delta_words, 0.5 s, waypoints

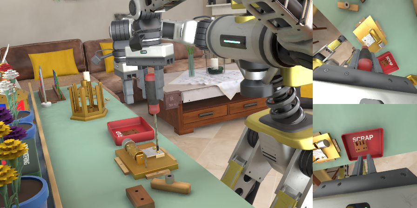R -108 271 1057, 0 100 0, -37 0 93, 13. L -26 209 849, 0 100 -1, -86 1 51, 29. Base. Camera 388, -2 27 96, 100 9 0

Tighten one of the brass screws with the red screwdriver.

R right 0 tipaway 0 L left 1 down 5 cw 51 tipright 1 close 10 B500500500
